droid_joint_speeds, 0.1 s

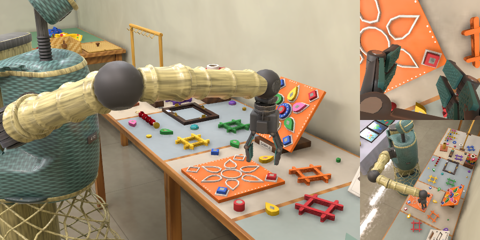R joints 115 22 66 88 114 78 -33, 800 4 887, 0 0 -100, 100 2 0, 72. Torso joints 453. Base. Camera 1027 -1324 1487, -33 88 -34, 94 34 -3

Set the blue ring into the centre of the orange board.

[0.24, 0.14, 0.09, 0.37, 0.11, 0.09, 0.22, 0.36, -0.001, 0.000, 0.000, 0.00]
